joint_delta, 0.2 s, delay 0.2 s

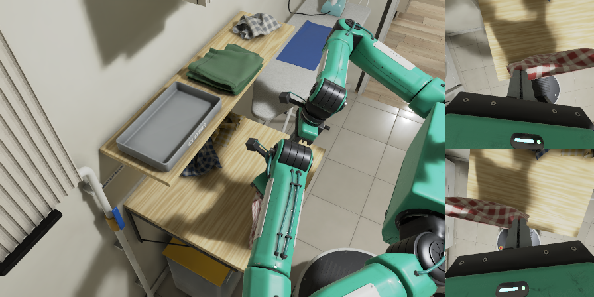R joints 100 20 -79 119 -93 95 -101, 457 19 300, 30 11 -95, 36 -93 0, 2. L joints 109 58 -87 132 96 -87 55, 457 207 302, 29 -11 -95, -35 -93 0, 3. Torso joints 670. Base. Camera 285 716 1110, 32 -55 -77, -87 -50 -1

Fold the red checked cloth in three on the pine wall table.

R471507473459458475450498 L457486479456445526467497 B500500500
